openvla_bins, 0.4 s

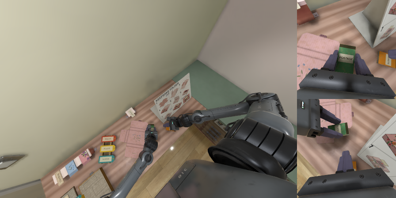R 138 220 818, -55 36 76, 2 -90 44, 0. L 22 253 840, 2 -19 98, 100 3 -2, 52. Base. Camera 923, 0 -44 -90

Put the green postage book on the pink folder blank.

128 128 128 128 128 128 0 66 144 112 128 132 137 127 128 128 128
